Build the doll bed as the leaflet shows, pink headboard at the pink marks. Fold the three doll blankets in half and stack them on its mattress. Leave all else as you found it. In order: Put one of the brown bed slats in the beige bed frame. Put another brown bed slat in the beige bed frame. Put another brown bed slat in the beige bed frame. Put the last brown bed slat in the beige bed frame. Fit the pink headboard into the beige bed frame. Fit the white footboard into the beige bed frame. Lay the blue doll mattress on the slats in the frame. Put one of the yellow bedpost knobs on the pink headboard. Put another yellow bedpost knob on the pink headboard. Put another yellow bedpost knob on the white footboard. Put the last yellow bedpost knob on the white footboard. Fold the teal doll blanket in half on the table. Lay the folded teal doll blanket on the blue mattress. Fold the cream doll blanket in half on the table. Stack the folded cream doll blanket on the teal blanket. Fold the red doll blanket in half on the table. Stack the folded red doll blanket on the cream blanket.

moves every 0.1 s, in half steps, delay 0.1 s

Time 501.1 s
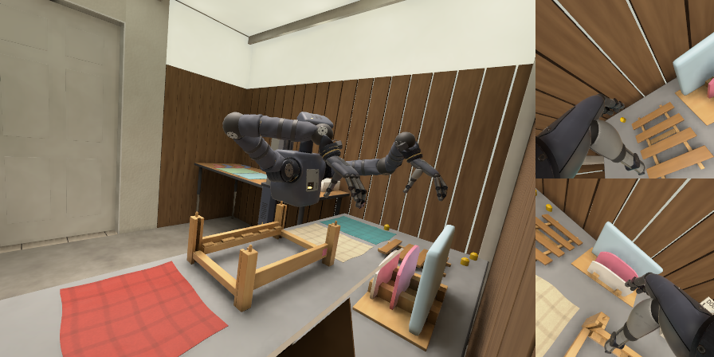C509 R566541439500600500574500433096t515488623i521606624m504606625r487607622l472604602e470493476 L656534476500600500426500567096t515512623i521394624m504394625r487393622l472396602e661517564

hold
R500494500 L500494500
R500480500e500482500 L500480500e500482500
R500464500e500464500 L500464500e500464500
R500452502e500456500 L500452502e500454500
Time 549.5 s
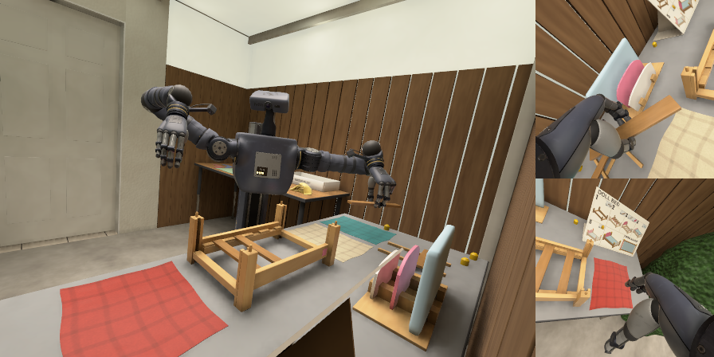C509 R436526429500600500522500403096t515488623i521606624m504606625r487607622l472604602e377478514 L602546466500600500487500599025t515474625i524435626m507434625r490457556l478458551e640521554

L408498468500532500500
L408498466500532502500
L408500466500534502500
L408500466500534500500
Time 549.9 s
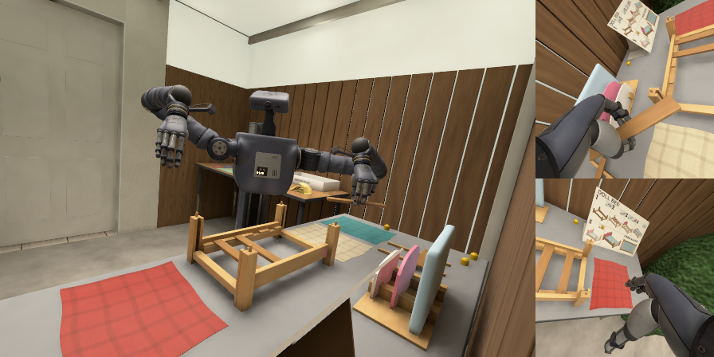C509 R436526429500600500522500403096t515488623i521606624m504606625r487607622l472604602e378478514 L581546459500600501512499599025t515474625i524435626m507434625r490457556l478458551e638523535

L406500467500532500500
L408500466498532500500
L408500468498532502500e462502418
L408500468500532502500
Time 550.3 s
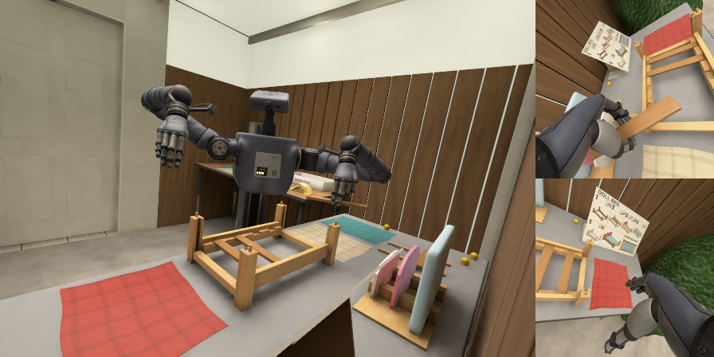C509 R436526429500600500522500403096t515488623i521606624m504606625r487607622l472604602e378478514 L561546451500600500536500593025t515474625i524435626m507434625r490457556l478458551e631525515

L408498468500532500500
L408500466498532500500
L408506466498532502500
L410516468500530502500
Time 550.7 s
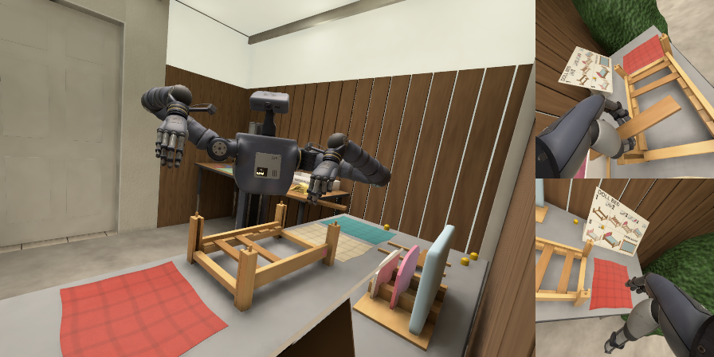C509 R436526429500600500522500403096t515488623i521606624m504606625r487607622l472604602e378478514 L541546444500600500558500581025t515474625i524435626m507434625r490457556l478458551e619526498

L416536473500526500500
L429556478498520500500
L444572484498512500500e467534478
L461586490498506502500e477540491
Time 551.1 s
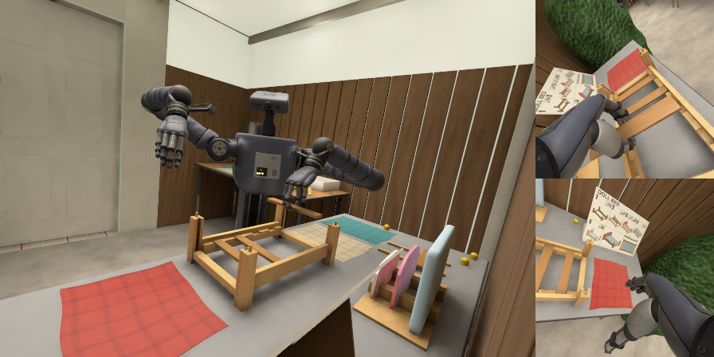C509 R435526429500600500522500403096t515488623i521606624m504606625r487607622l472604602e378478514 L523556438501600501572499570025t515474625i524435626m507434625r490457556l478458551e608532489

L473584495t503484496m499506498
L482574498
L486556500500500500500
L490538499
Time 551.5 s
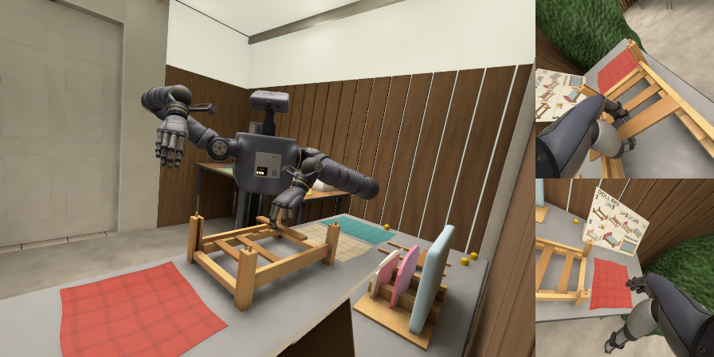C509 R436526429500600500522500403096t515488623i521606624m504606625r487607622l472604602e378478514 L518573437500600500573500569026t516474625i524434626m506434625r490457556l478458551e606540489

L494520499
L498506500
hold
hold
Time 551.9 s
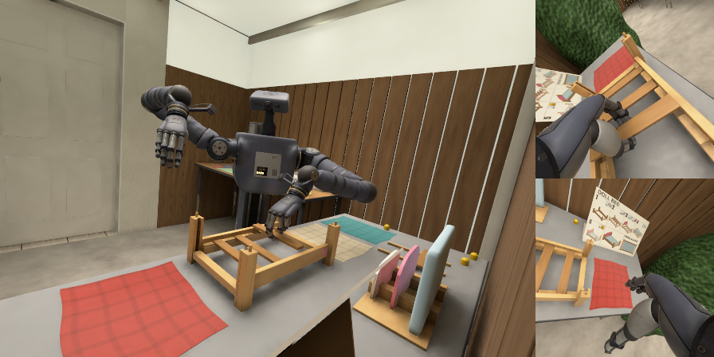C509 R436526429500600500522500403096t515488623i521606624m504606625r487607622l472604602e378478514 L516577437500600500573500568026t516474625i524434626m506434625r490457556l478458551e605542489

hold
L500504500
L502508498
L502510498498498498500
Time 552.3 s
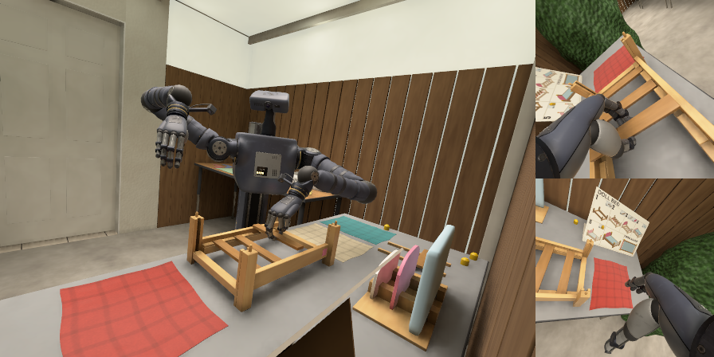C509 R436526429500600500522500403096t515488623i521606624m504606625r487607622l472604602e378478514 L517578437500600500573500568026t516474625i524434626m506434625r490457556l478458551e605542489

L500514500
L500518500
L500520500
L500518500t501484496
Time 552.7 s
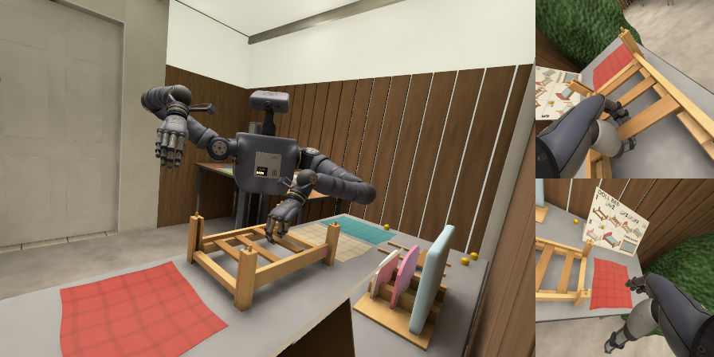C509 R436526429500600500522500403096t515488623i521606624m504606625r487607622l472604602e378478514 L517581437501600499572500569026t516474625i524434626m506434625r490457556l478458551e605544489

L500514500
L500510500
hold
L502508500
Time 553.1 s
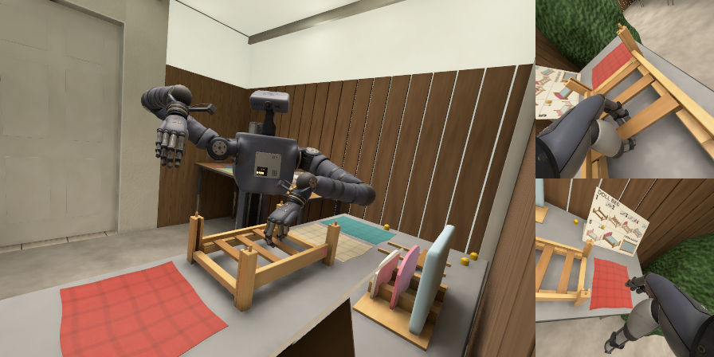C509 R436526429500600500522500403096t515488623i521606624m504606625r487607622l472604602e378478514 L517583437500600499572500569025t515474625i524435625m506434625r490457556l478458551e605545490

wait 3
L502506500
L502506502
L502506502502502500500
L502506502
hold
L502502500
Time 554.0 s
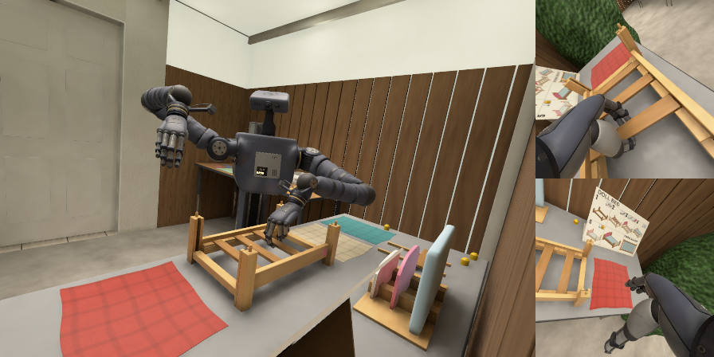C509 R436526429500600500522500403096t515488623i521606624m504606625r487607622l472604602e378478514 L517584437500600500573500568025t515474625i524434625m506434625r490457556l478458551e605545490

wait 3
L500502500t500492498i499505499m500503499
Lt499500500i500501500m500501500
Lt500501500i500498500m500498500
Lt500502500i500497500m500497500
Lt500503500i500496500m500496500
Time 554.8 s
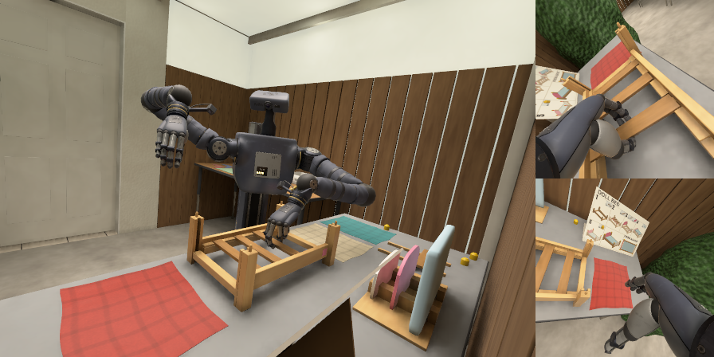C509 R436526429500600500522500403096t515488623i521606624m504606625r487607622l472604602e378478514 L517584437501600500573500568030t515476625i524432626m506432625r490457556l478458551e605546490

Lt500507500i500492500m500492500r500501502l500501501
Lm500494500r500503503l500500503
Lt500504500r500501505l500501504
Lt500501500r500501503
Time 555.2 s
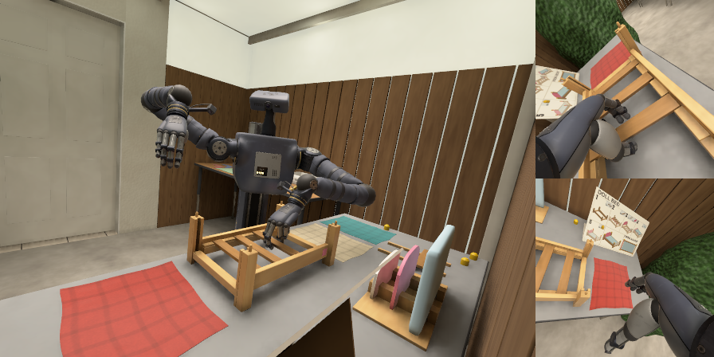C509 R436526429500600500522500403096t515488623i521606624m504606625r487607622l472604602e378478514 L517584437501600500573500568043t515483625i524425626m506425625r490459559l478459554e605546490

Lr500500502l501502505
Lr500500502l501502503
Lr500500502l501501503
Lr500500502
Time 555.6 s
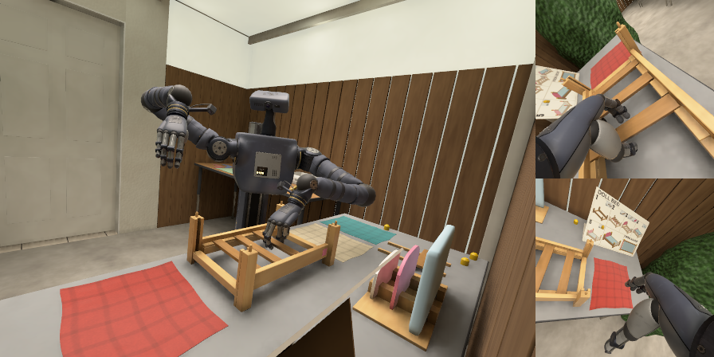C509 R436526429500600500522500403096t515488623i521606624m504606625r487607622l472604602e378478514 L517584437500600500573500568044t515483625i524424626m506425625r490459563l479461559e605546490

Lr500500502
Lr500500502l500500501
L500494500t500503500i499496500m500496500r500500502
L500482500r500500502
L500466500i500497500
L500452500
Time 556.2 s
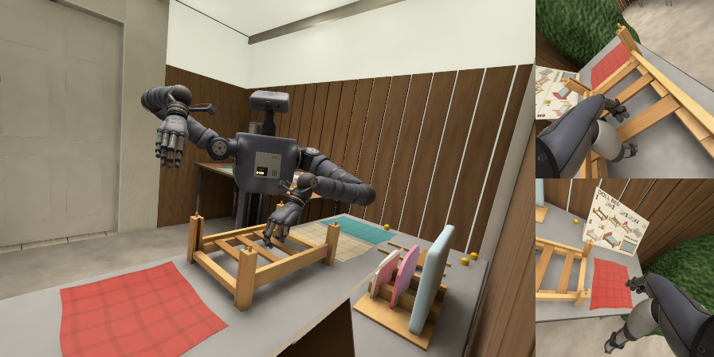C509 R436526429500600500522500403096t515488623i521606624m504606625r487607622l472604602e378478514 L517581437501600500573500568049t515485625i523421626m506421625r490459566l478461560e605544489

L500438502
L500422500e500454486
L508414503500498500500e505448489
L521410508500494500500e510448497
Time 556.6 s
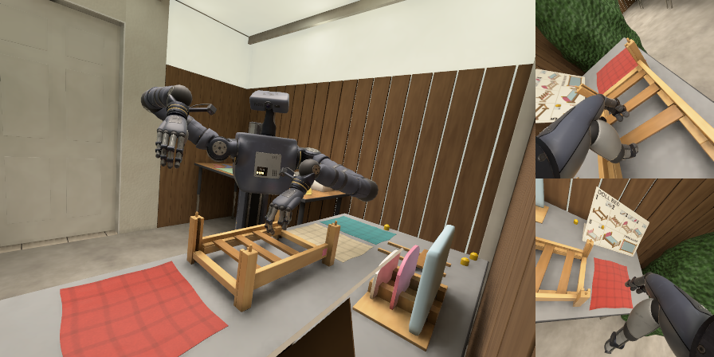C509 R436526429500600500522500403096t515488623i521606624m504606625r487607622l472604602e378478514 L517566437500600499573500569050t515485625i524421626m506421625r490459566l478461560e606535487

L540420516500486500500
L563438525500476500500
L582462531500470500500
L590480534502468500500
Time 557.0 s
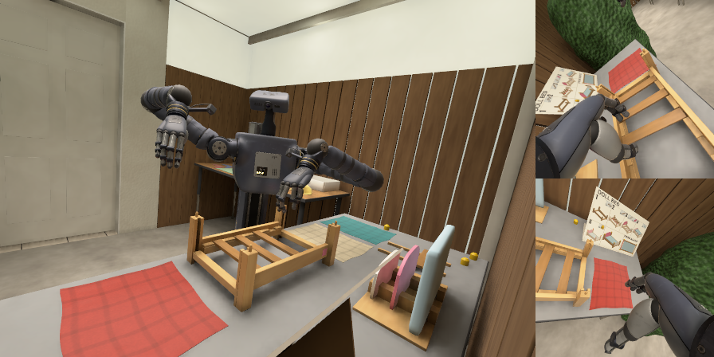C509 R435526429500600500522500403096t515488623i521606624m504606625r487607622l472604602e377478514 L528551441500600499563500578050t515485625i524421626m506421625r490459566l478461560e615528493

L594492533502468500500
L595498535500468500500
L593498536500466500500
L593498536502466500500
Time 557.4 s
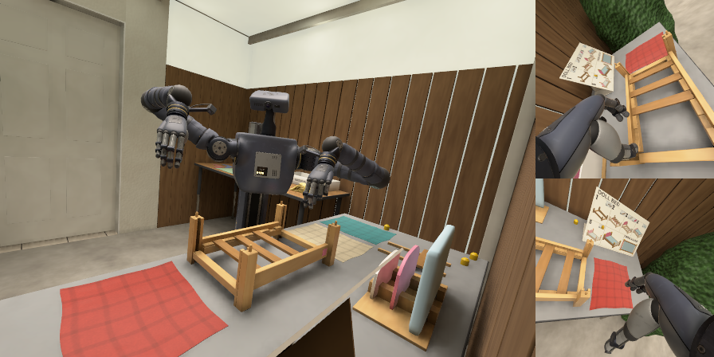C509 R436526429500600500522500403096t515488623i521606624m504606625r487607622l472604602e377478514 L548549449500600499542501591050t515485625i524421626m506421625r490459566l478461560e627527510

L593498536502468500500e542486582
L592498534502468500500e538484586
L594496533500468500500e530486589
L595498535500468500500
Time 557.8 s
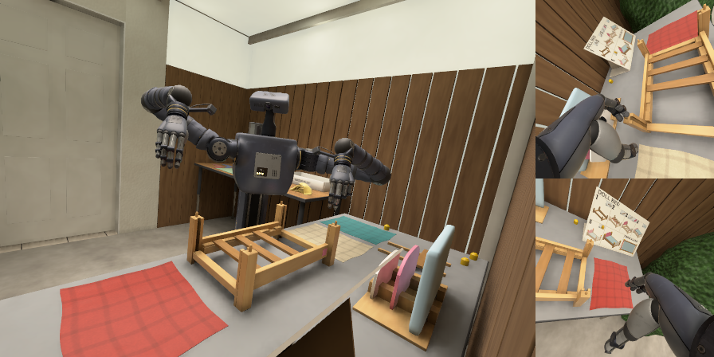C509 R436526429500600500522500403096t515488623i521606624m504606625r487607622l472604602e378478514 L569548456500600500518500598050t515485625i524421626m506421625r490459566l478461560e636524529

L594502533502466500500
L594502529502466500500
L596504525502468498500
L595506523500468498500
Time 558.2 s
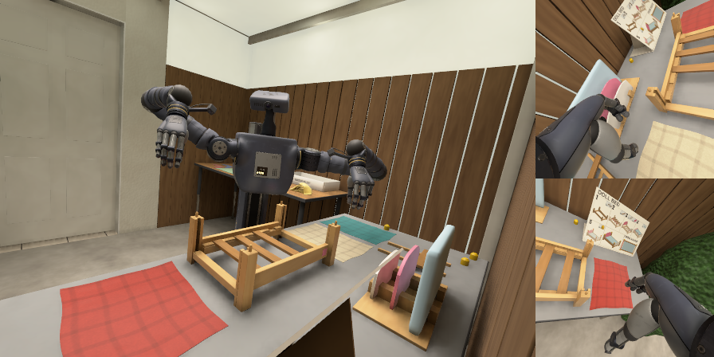C509 R436526429500600500522500403096t515488623i521606624m504606625r487607622l472604602e377478514 L590549464499600500492500600050t515485625i524421626m506421625r490459566l478461560e640522549

L597508521500468500500
L599512517500470500500
L598516513500470500500
L598518509500470498500
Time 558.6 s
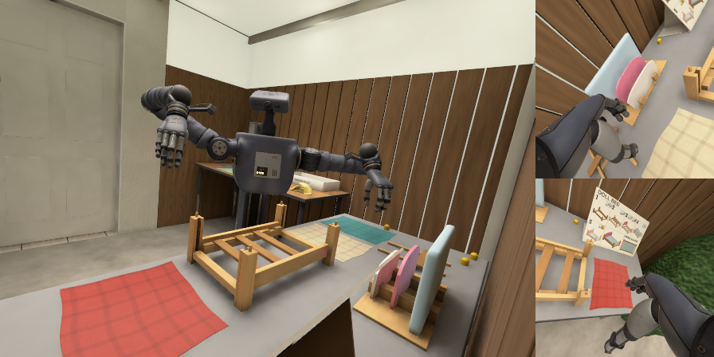C509 R436526429500600500522500403096t515488623i521606624m504606625r487607622l472604602e377478514 L611551468499600500469500595050t515485625i524421626m506421625r490459566l478461560e639520563

L597520503502472498500
L597524499500474500500
L594528495500474500500
L596530491500474498500
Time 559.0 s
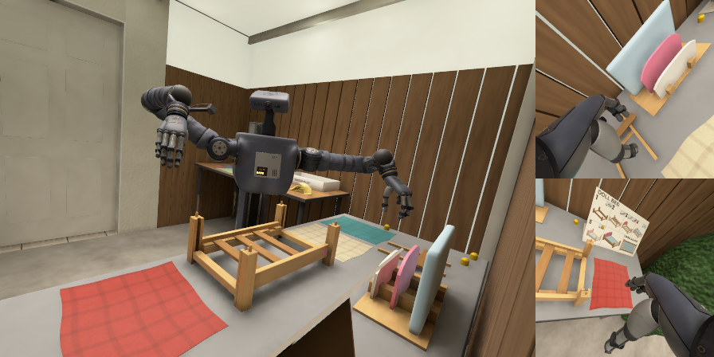C509 R436526429500600500522500403096t515488623i521606624m504606625r487607622l472604602e377478514 L632556468499600500450499587050t515486625i524421626m506421625r490459566l478461560e638519568

L593532487500476498500
L593534489500476500500
L587540490500476500500
L579554491500478498500
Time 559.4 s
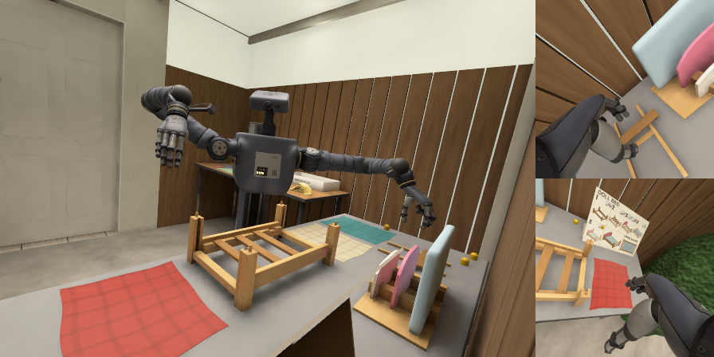C509 R436526429500600500522500403096t515488623i521606624m504606625r487607622l472604602e377478514 L653563466499600500435499576050t515486625i524421626m506421625r490459566l478461560e639520565

L557564491500484498500
L530572495
L512568497498498498500
L504558500
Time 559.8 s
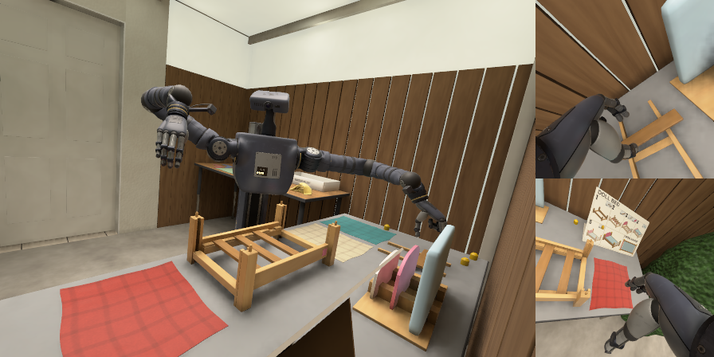C509 R436526429500600500522500403096t515488623i521606624m504606625r487607622l472604602e377478514 L664577465499600501428499569050t515486625i524421626m506421625r490459566l478461560e639523562

L498542500
L498530500
L498518500
hold
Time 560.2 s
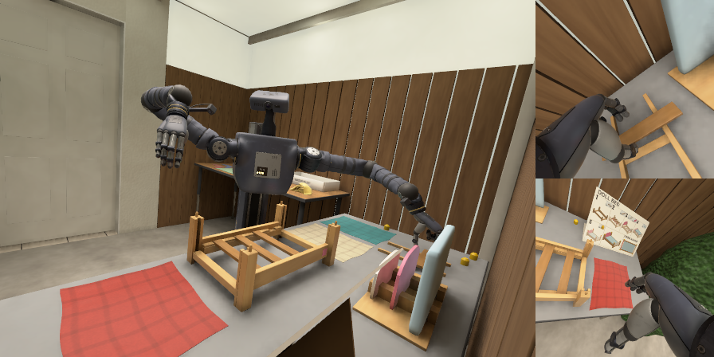C509 R436526429500600500522500403096t515488623i521606624m504606625r487607622l472604602e378478514 L664586465500600500428500569050t515486625i524421626m506421625r490459566l478461560e639524562

hold
hold
L500504500
L502510500
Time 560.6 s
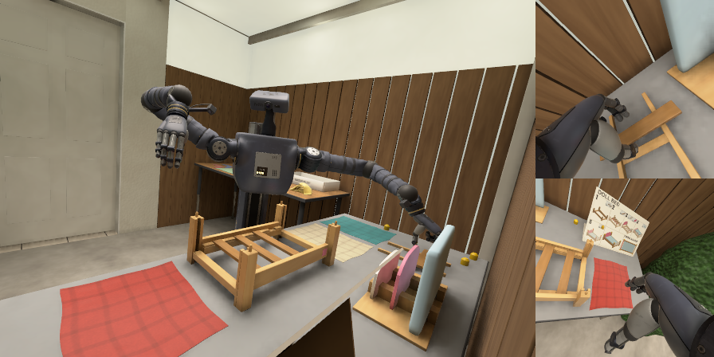C509 R436526429500600500522500403096t515488623i521606624m504606625r487607622l472604602e378478514 L664587465500600500428500569050t515486625i524421626m506421625r490459566l478461560e639524562

L502516500
L500520500
L500522500
L500522500
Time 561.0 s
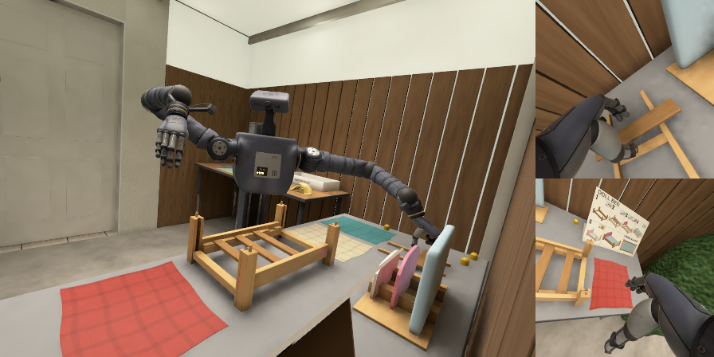C509 R436526429500600500522500403096t515488623i521606624m504606625r487607622l472604602e378478514 L664591465500600500428500569050t515486625i524421626m506421625r490459566l478461560e639525561

L500516500
L500510498
hold
hold
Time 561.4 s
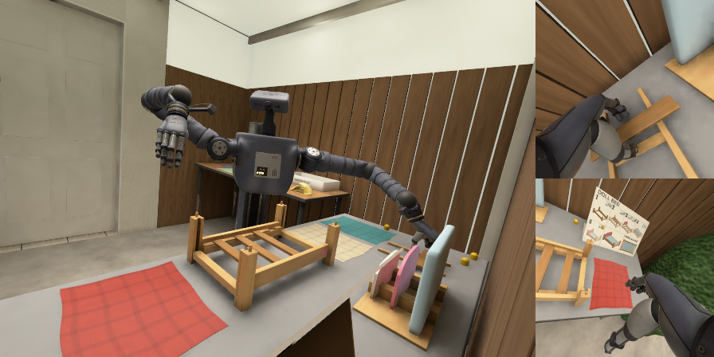C509 R436526429500600500522500403096t515488623i521606624m504606625r487607622l472604602e378478514 L664593465500600500428500569050t515486625i524421626m506421625r490459566l478461560e639526560

hold
Lt500494500i500505500m500505500
hold
Lt500494500i500506500m500505500
Lt500495500i500506500m500505500
Lt500495500i500506500m500505500
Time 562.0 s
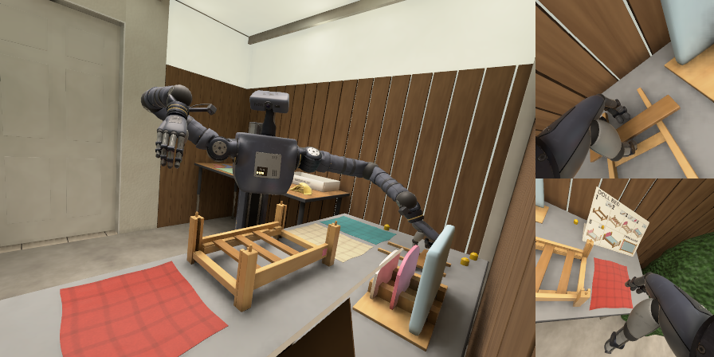C509 R436526429500600500522500403096t515488623i521606624m504606625r487607622l472604602e378478514 L664593465500600500428500569039t515480625i524426626m506426625r490459566l478461560e639526560

Lt500495500i500506500m500505500
Lt500494500i500506500m500505500
Lt500494499i500506499m500505500
Lt500499499i500501499m500505500
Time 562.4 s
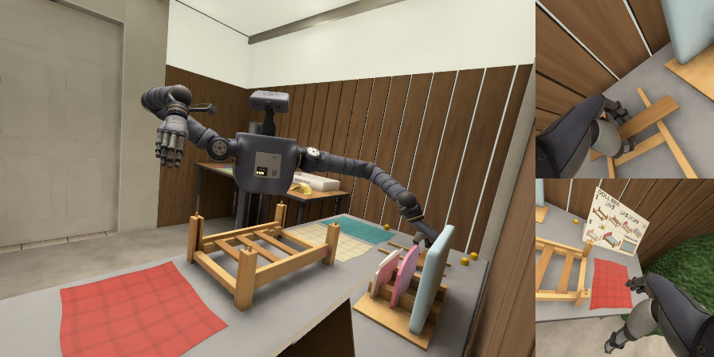C509 R436526429500600500522500403096t515488623i521606624m504606625r487607622l472604602e378478514 L664593465500600500428500569028t515475625i524433626m506432625r490459566l478461560e639525560

Lt501493498i499504499m500501499
Lt501486497i499506499m500503498r500500497l501500498
Lt502482495i499508498m500505497
Lt502484496r500500497l501500497
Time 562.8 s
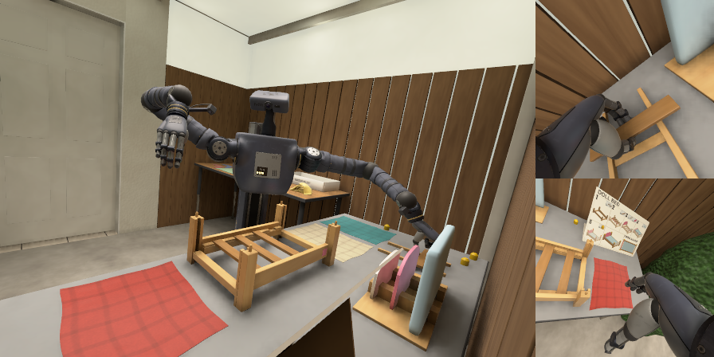C509 R436526429500600500522500403096t515488623i521606624m504606625r487607622l472604602e378478514 L664593465500600500428500569026t515474624i524433626m506433625r490459564l479461559e639525560

Li499509498m500507498r500500497l501500497
hold
Lr500500497l500500498
Lr500500497l500500498
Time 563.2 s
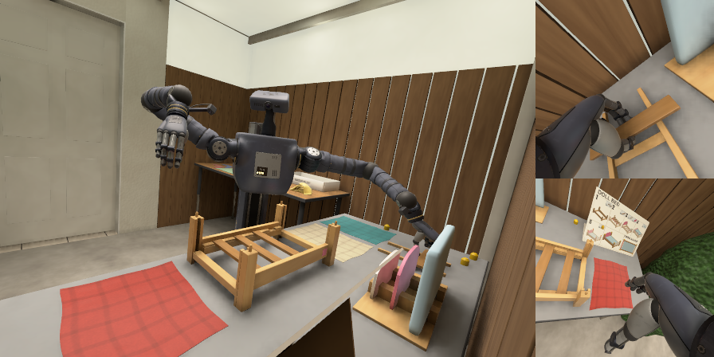C509 R436526429500600500522500403096t515488623i521606624m504606625r487607622l472604602e378478514 L664593465500600500428500569026t515473624i524433626m506433625r490459561l479461555e639525560

L500492500
L500478500r500499497l500499498
L500458500
L498438502
